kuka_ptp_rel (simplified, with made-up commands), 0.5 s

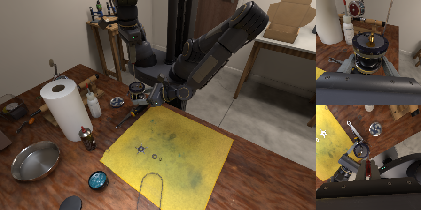R joints -40 35 10 74 -19 88 -100, 397 71 249, 0 0 -100, -46 -89 0, 11. L joints 42 34 27 125 65 41 27, 412 99 73, 30 -89 -34, -95 -32 0, 69. Torso joints 529. Base. Camera 863 514 594, -60 -41 -69, -56 83 0

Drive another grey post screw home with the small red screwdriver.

R: PTP_REL {A1 7.68, A2 1.89, A3 13.64, A4 -0.23, A5 -6.86, A6 2.06, A7 -57.01}
R: GRIP(0.0)
L: GRIP(59.4)
